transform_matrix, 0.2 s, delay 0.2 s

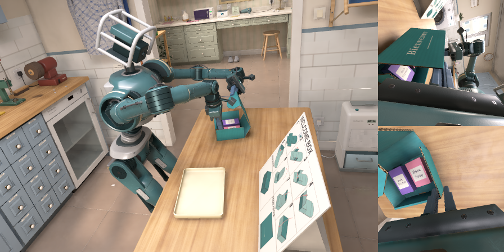R 436 -57 975, 11 17 -98, 8 -98 -16, 14. L 476 129 1042, -5 -99 -15, -47 -11 88, 2. Base. Camera 658 -1138 1607, -29 83 -49, 96 25 -15
right matrix: 0.991 0.083 0.106 0.436 0.064 -0.983 0.171 -0.057 0.118 -0.162 -0.980 0.975; gripper: 0.014
left matrix: 0.882 -0.469 -0.053 0.476 -0.116 -0.107 -0.988 0.129 0.458 0.877 -0.148 1.042; gripper: 0.002
base: 0.000 0.000 0.000

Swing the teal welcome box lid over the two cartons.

right matrix: 0.831 -0.531 0.166 0.446 -0.555 -0.771 0.312 -0.098 -0.038 -0.351 -0.936 1.007; gripper: 0.058
left matrix: 0.795 -0.606 -0.036 0.460 -0.147 -0.136 -0.980 0.126 0.589 0.784 -0.197 1.034; gripper: 0.000
